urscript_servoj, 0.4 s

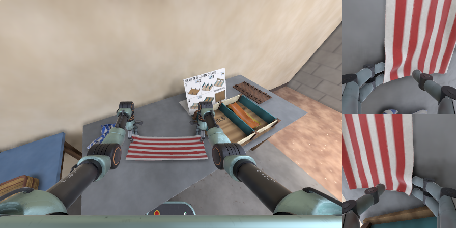R joints 41 -3 46 -2 -104 3, 547 -205 31, -30 0 -95, 95 0 -30, 47, tips 0 -33 145, 12 31 146, -12 31 146. L joints 41 3 46 1 -105 -2, 546 263 31, -30 0 -95, -95 0 30, 46, tips 0 32 145, 12 -31 146, -12 -30 146. Torso joints 754. Base. Head 0 48. Camera 132 0 735, 67 0 -74, 0 -100 0
servoj([0.7139, -0.0588, 0.8035, -0.0354, -1.8218, 0.0454]) # right
rq_move(161) # right
set_thumb([0.000, -0.033, 0.145]) # right
set_index([0.012, 0.031, 0.146]) # right
set_middle([-0.012, 0.031, 0.146]) # right
servoj([0.7120, 0.0448, 0.8084, 0.0253, -1.8262, -0.0318]) # left
rq_move(162) # left
set_thumb([0.000, 0.032, 0.145]) # left
set_index([0.012, -0.031, 0.146]) # left
set_middle([-0.012, -0.030, 0.146]) # left
set_torso([0.754])
set_base([0.000, 0.000, 0.0000])
set_head([-0.0007, 0.8380])

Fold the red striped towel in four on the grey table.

servoj([0.6373, -0.0635, 0.9555, -0.0483, -1.7853, 0.0347]) # right
rq_move(165) # right
set_thumb([0.000, -0.032, 0.145]) # right
servoj([0.6344, 0.0481, 0.9617, 0.0342, -1.7891, -0.0279]) # left
rq_move(164) # left
set_index([0.012, -0.030, 0.146]) # left
set_middle([-0.012, -0.031, 0.147]) # left
